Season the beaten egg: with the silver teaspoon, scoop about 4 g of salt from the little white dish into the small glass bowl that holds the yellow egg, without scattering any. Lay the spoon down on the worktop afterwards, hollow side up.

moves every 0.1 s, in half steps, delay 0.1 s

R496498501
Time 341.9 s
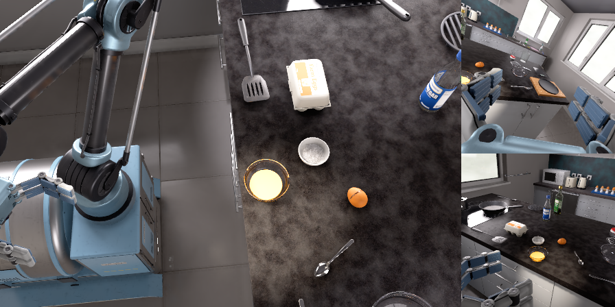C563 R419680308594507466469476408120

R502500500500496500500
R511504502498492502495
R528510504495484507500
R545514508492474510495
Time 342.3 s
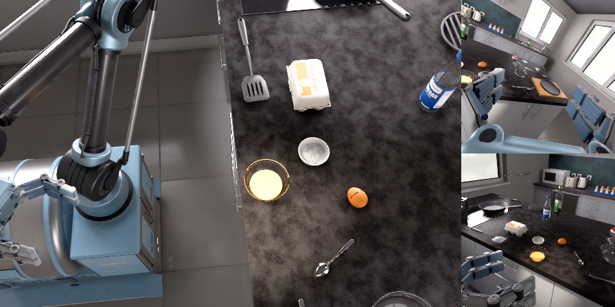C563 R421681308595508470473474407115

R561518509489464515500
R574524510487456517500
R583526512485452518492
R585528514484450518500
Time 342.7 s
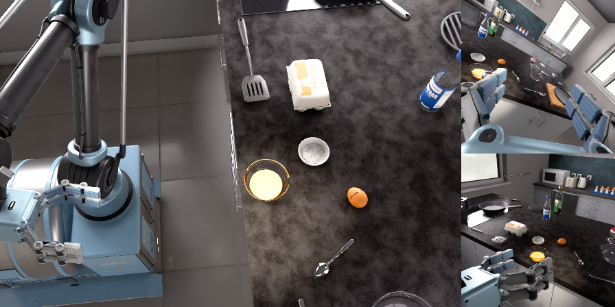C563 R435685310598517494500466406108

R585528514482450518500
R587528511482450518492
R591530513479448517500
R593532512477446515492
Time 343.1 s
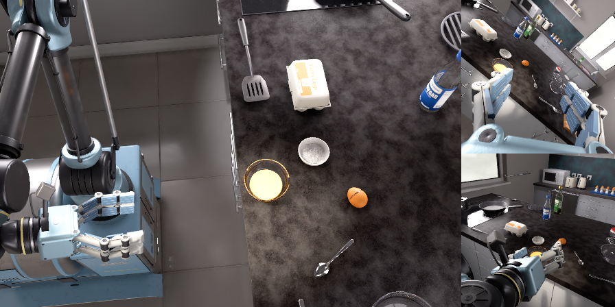C563 R453691313592530525537457417094

R599534513474444514500
R603536512472442514491
R609538513470440513500
R613540512468438511500
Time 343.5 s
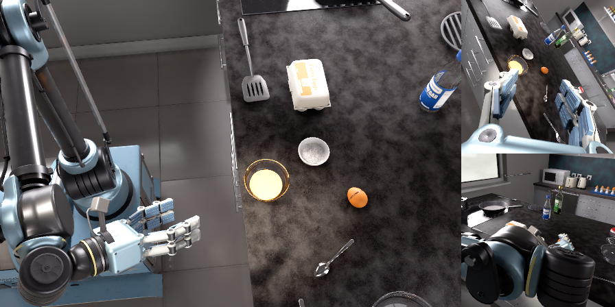C563 R474699315572546551569450447077

R620544512465434510490
R621546512462432506500
R623548509462432504490
R621548510462432504500
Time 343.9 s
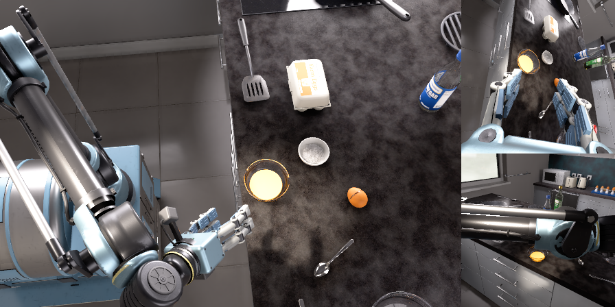C563 R499708318541564565585448497064

R621548508464432504489
R615548509466432502500
R610548508466430502489
R606548507467430501500
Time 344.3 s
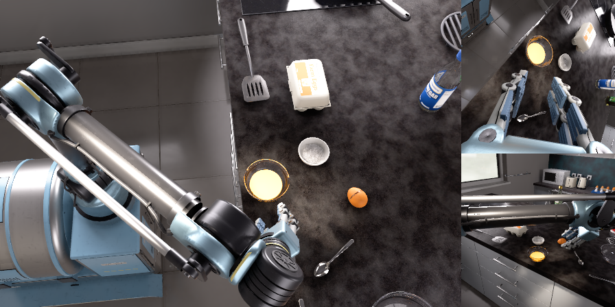C563 R523719319508581558575457549043

R601550504468430503492
R595550503470430505500
R589550503471430507497
R582548500471430508500
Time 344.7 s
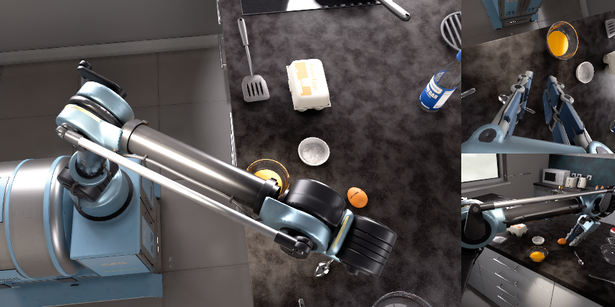C563 R544729320481591536541474587026

R574548500472430510500
R566548500472430514500
R554548496475430518500
R546546494474430522500
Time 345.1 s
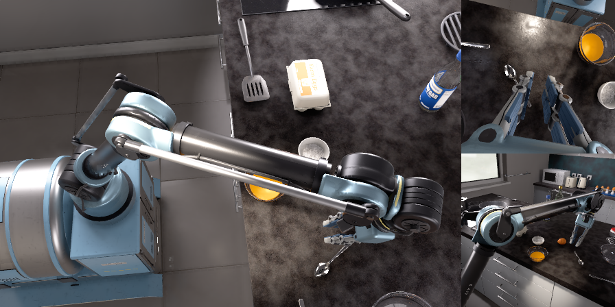C563 R559739320462592504495494600025

R535544492475434524500
R525540494477442526500
R517534492480450523500
R509526494484460520500
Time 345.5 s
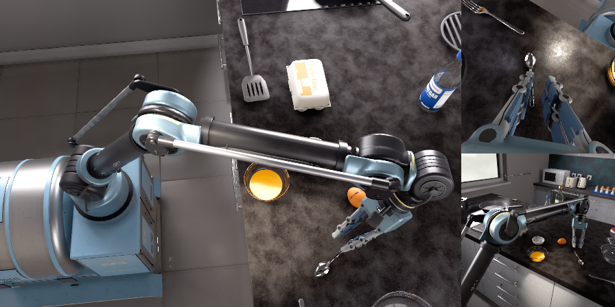C563 R566748319452583470452504588025

R503518493487470517500
R501512496492482512500
R499506496495490505500
hold
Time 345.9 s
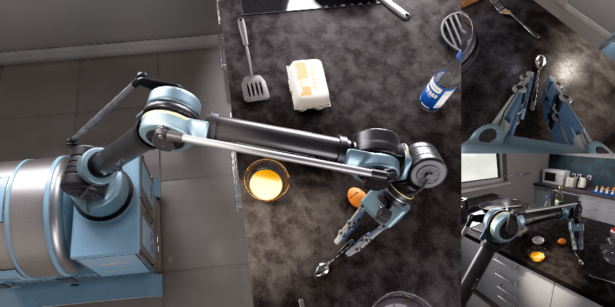C563 R568753318451575455436504577025

R496498499500498500500
hold
hold
hold
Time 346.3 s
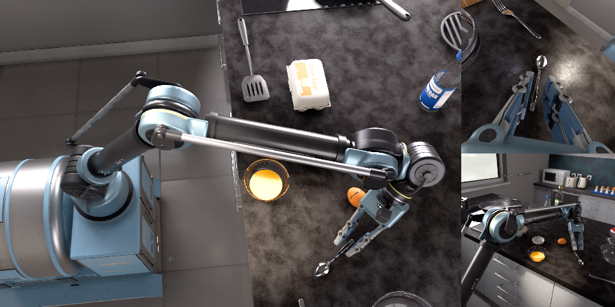C563 R567753318451574454435504576025

hold
R498496498
R496496499
hold
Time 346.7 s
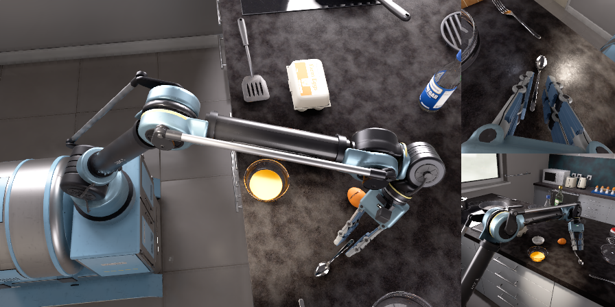C563 R567753318451574454435504576025

hold
hold
R498498498
R495502497
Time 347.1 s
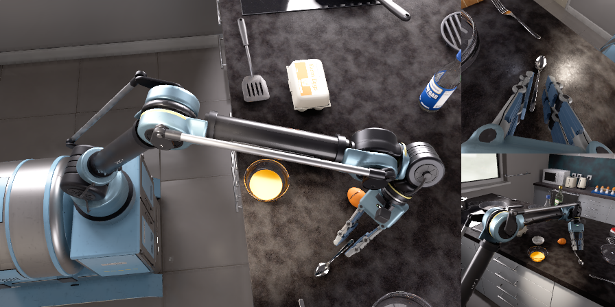C563 R567753318451574454435504576025

R495506495
R495508495
R495508495
R493506495
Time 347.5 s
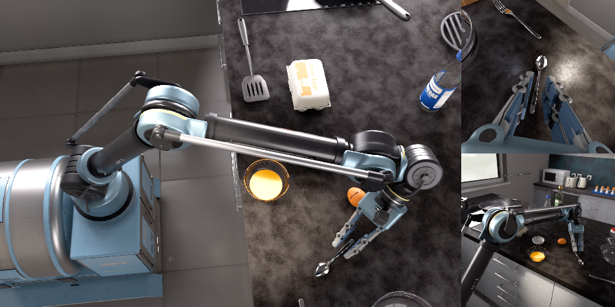C563 R566754317451574454435504576025

R493508495
R495508497500502500500
R498510498
R498508498
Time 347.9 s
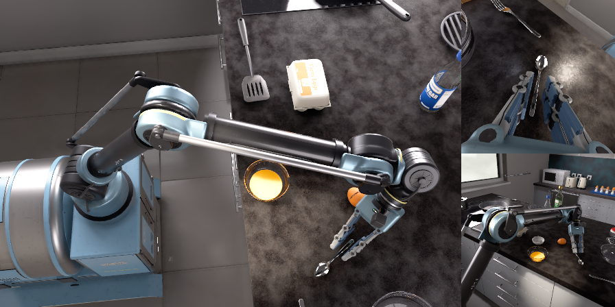C563 R566756317451574454436504576025

R498508500
R498508500
R500508500
R498504498
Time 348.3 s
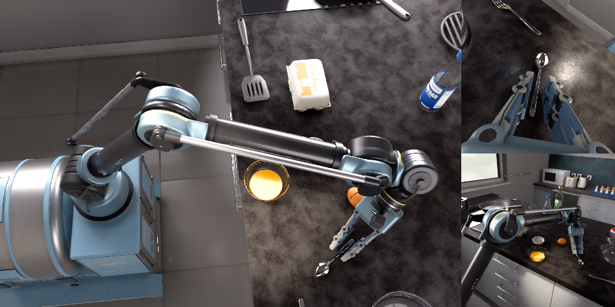C563 R566759317451574454436504577025

R498504498
R498502500
R498504500
R498498500
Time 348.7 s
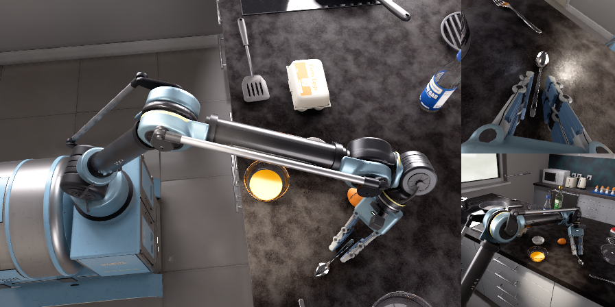C563 R566760317451574454436504577025

hold
hold
hold
hold
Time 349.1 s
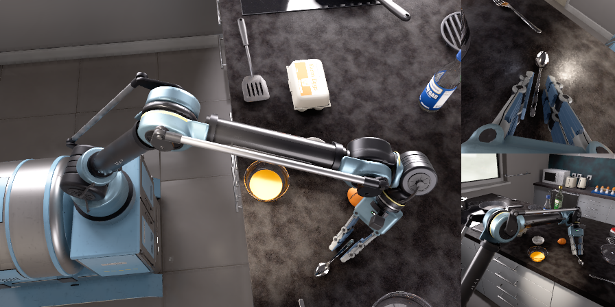C563 R566760317451574454436504577025

hold
R498498498500500500489
hold
hold
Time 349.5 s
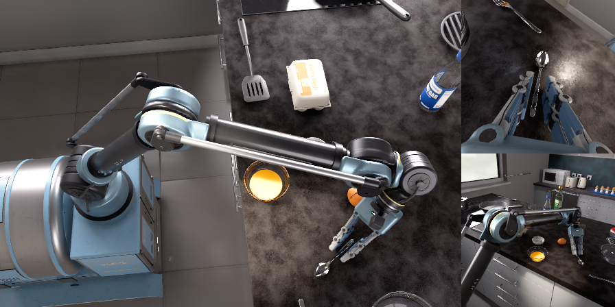C563 R566760317451574455436504577020

R498498500
R498498500500500500496
hold
hold
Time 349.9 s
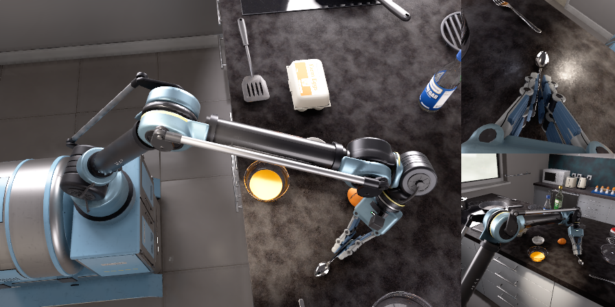C563 R566760317451574454436504577009

hold
hold
hold
R498496500500500500503
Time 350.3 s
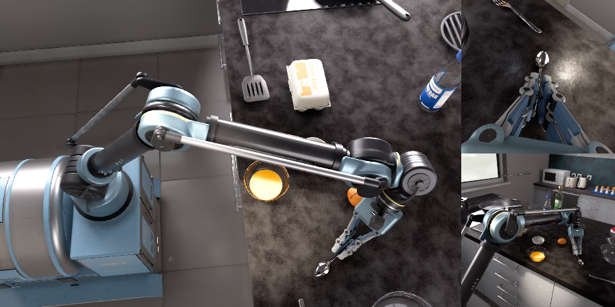C563 R566760317451574454436504577009

R498496500500500500503
R498498500500500498496
hold
hold
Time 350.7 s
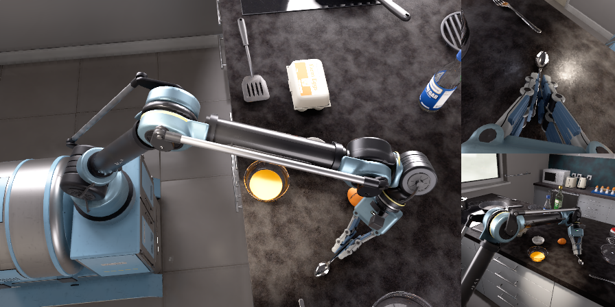C563 R566760317451574454436505577007

R500498498
hold
hold
hold
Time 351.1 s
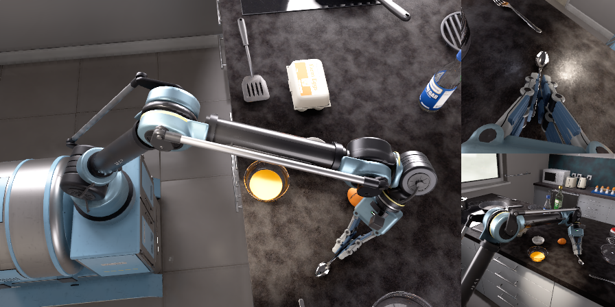C563 R566760317451574454436505577007

hold
hold
hold
hold
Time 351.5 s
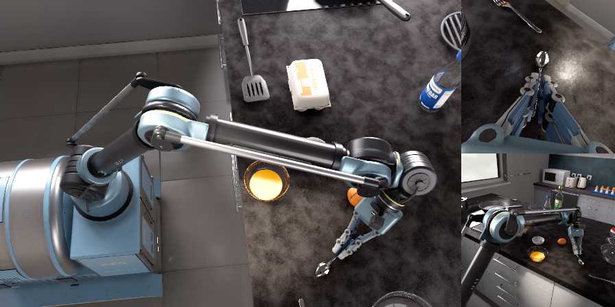C563 R566760317451574454436505577007

hold
hold
hold
hold
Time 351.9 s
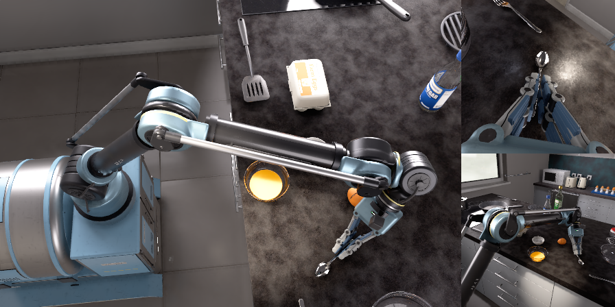C563 R566760317451574454436505577007

hold
hold
hold
hold
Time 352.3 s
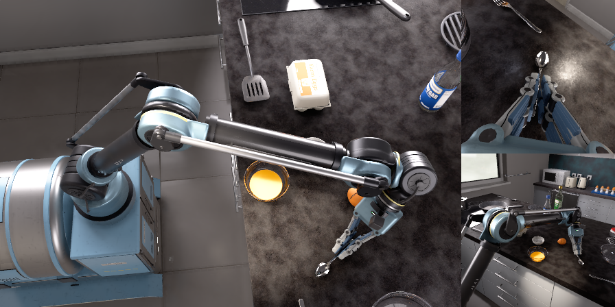C563 R566760317451574454436505577007

hold
hold
hold
hold
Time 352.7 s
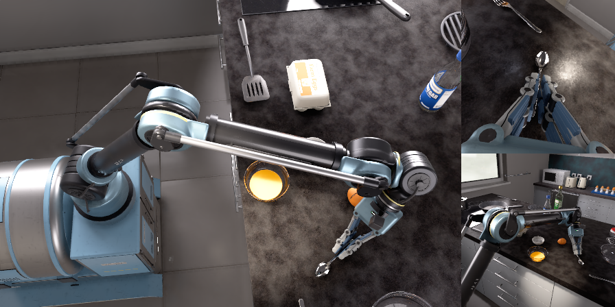C563 R566760317451574454436505577007

hold
hold
hold
hold
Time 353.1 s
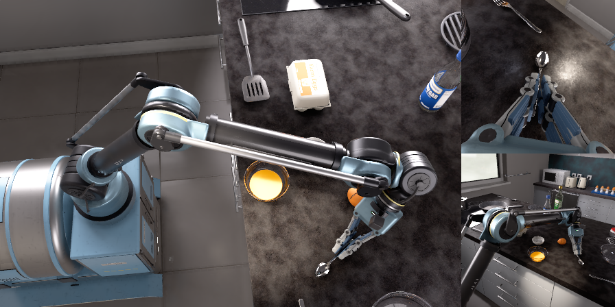C563 R566760317451574454436505577007

hold
hold
hold
hold
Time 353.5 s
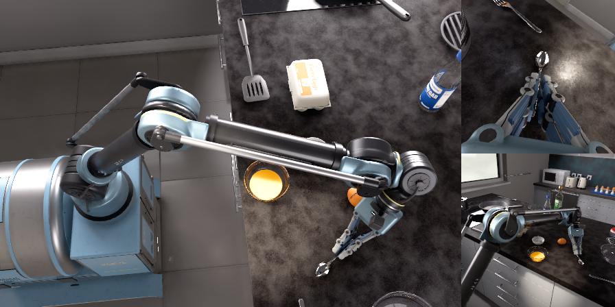C563 R566760317451574454436505577007

hold
hold
hold
hold
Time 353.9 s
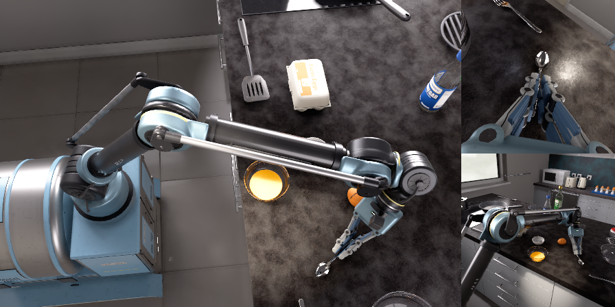C563 R566760317451574454436505577007

hold
hold
hold
hold
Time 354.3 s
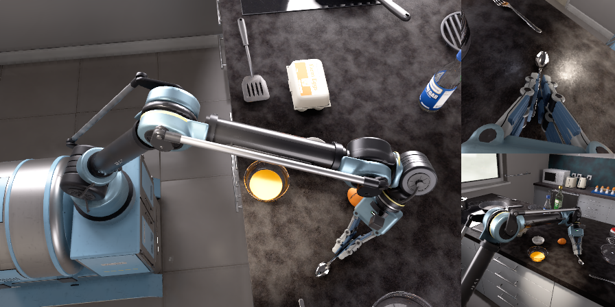C563 R566760317451574454436505577007

hold
hold
hold
hold
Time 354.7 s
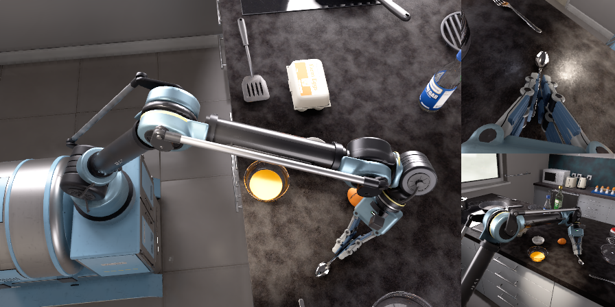C563 R566760317451574454436505577007

hold
hold
hold
hold
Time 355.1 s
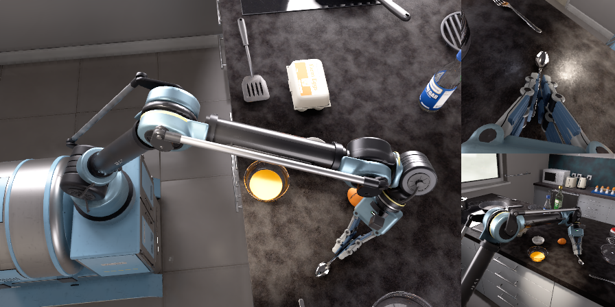C563 R566760317451574454436505577007

hold
hold
hold
hold
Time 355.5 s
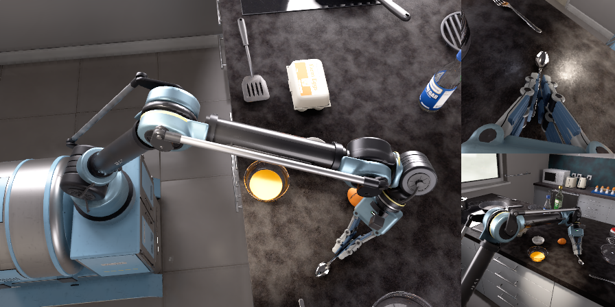C563 R566760317451574454436505577007

hold
hold
hold
hold
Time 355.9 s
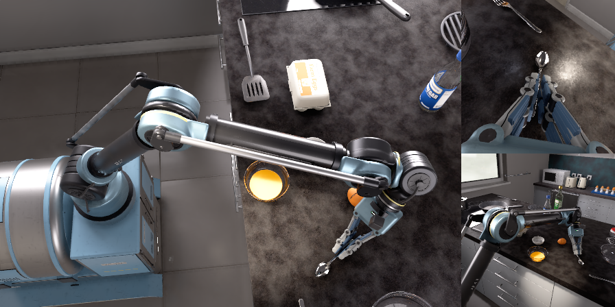C563 R566760317451574454436505577007

hold
hold
hold
R498492500
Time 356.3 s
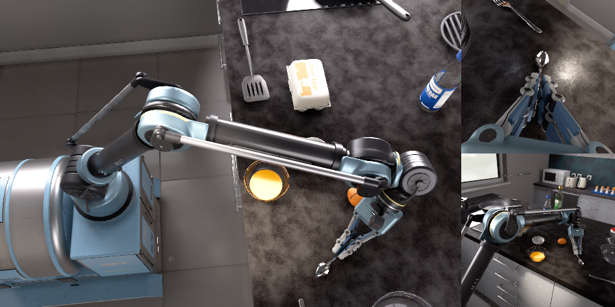C563 R566760317451574454436505577007

R498484500500498500500
R496474501504496499500
R495468505507492496500
R494460512512484489500
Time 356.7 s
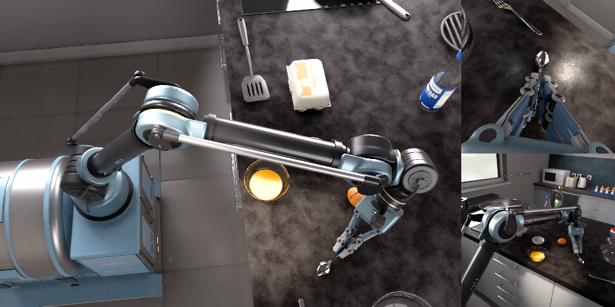C563 R566757317452575455434504575007

R490454521517476484500
R485454534522466479500
R480460549527458474500
R474464567530454469500
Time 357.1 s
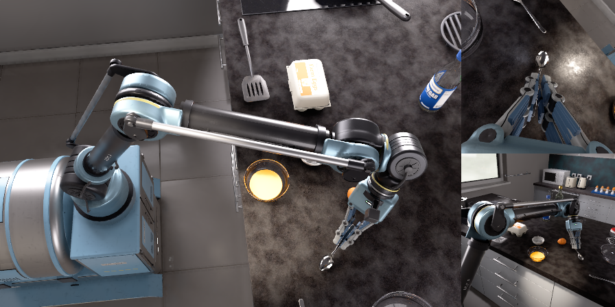C563 R564749322470585457422503562007

R467468581529452467500
R462472597527450463500
R456476606524450462500
R453480613522452460500
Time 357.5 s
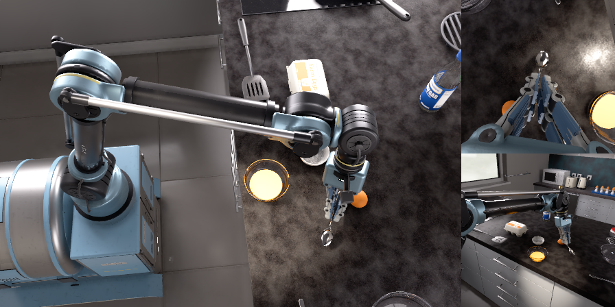C563 R558743339503595470407514535007

R452484617521452458500
R451490622519454457500
R451494620517456455500
R453502619516460451500
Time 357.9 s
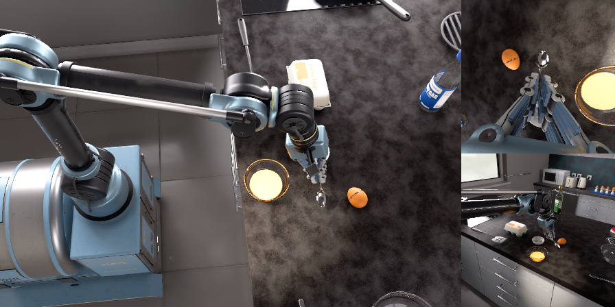C563 R549741362537592489408538508007

R455508610515462449500
R459514599513468446500
R466520585511472446500
R472522566508478451500
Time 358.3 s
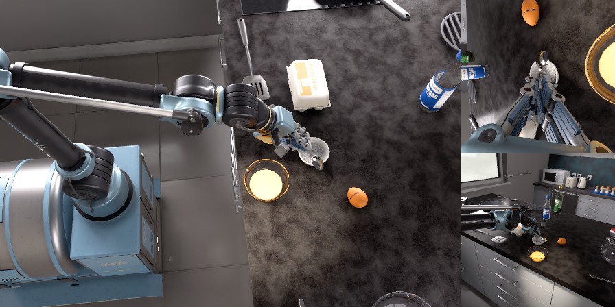C563 R542743384567574508427567491007

R479522546507484459500
R486516528506490472500
R491510516504494481500
hold
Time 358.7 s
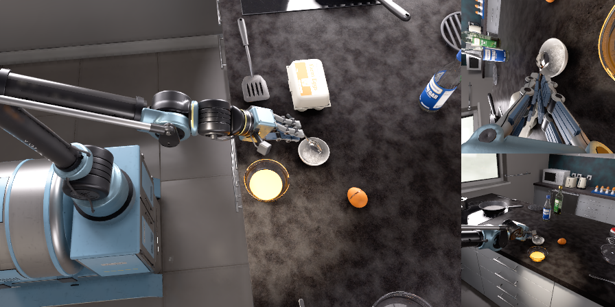C563 R539748392582555518447584488007

R494500501
hold
hold
hold
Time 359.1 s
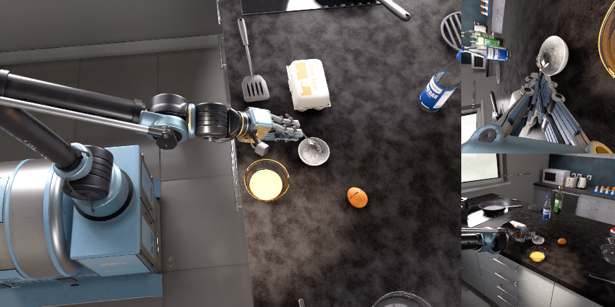C563 R538748393583552518449585488007

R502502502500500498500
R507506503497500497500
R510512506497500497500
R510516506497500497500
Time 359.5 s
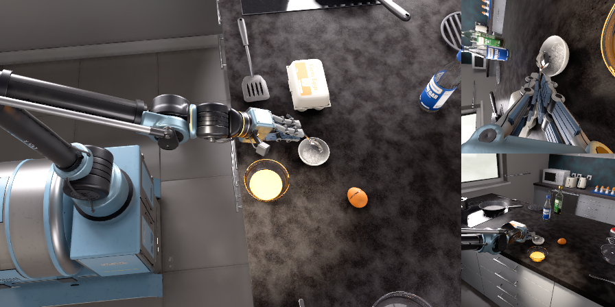C563 R539749393584552518450586487007

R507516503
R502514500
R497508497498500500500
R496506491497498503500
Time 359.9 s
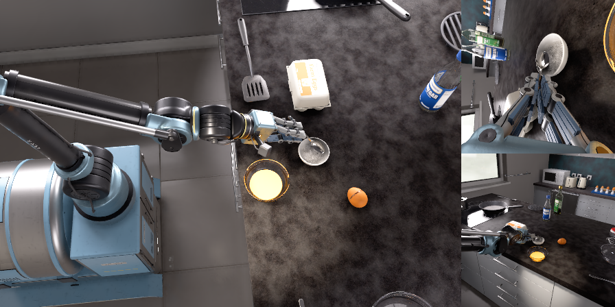C563 R541753394584551517451586486007

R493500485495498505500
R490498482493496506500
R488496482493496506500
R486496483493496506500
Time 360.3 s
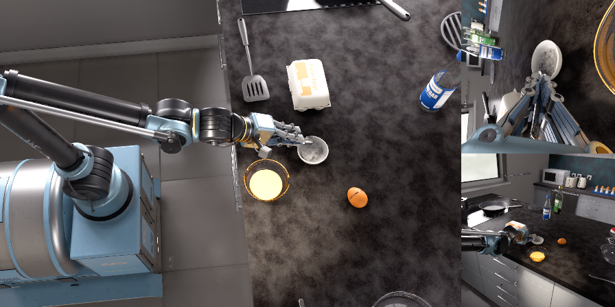C563 R539754391582554517449584482005

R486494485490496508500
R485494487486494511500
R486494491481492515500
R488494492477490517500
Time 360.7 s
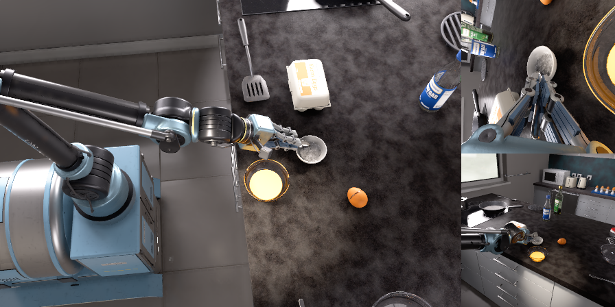C563 R537753388578561515444578473005

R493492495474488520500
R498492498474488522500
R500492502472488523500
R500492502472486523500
